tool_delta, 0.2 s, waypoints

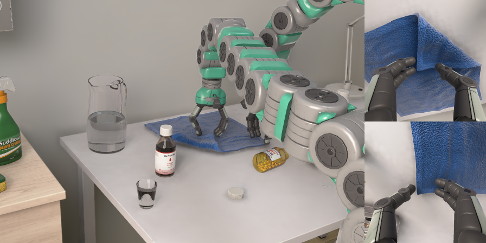R 274 629 1433, 0 100 0, -48 0 88, 39, tips 0 -29 145, 12 28 147, -12 28 147. L 108 619 1434, 0 100 0, -99 0 -14, 39, tips 0 29 145, 12 -28 146, -12 -28 146. Camera 656, 2 38 92, 100 -4 0

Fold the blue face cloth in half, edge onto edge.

R500499510500500500501t500500500i500501500m500501500 L500501510500500502500t500500500i500500500m500500500
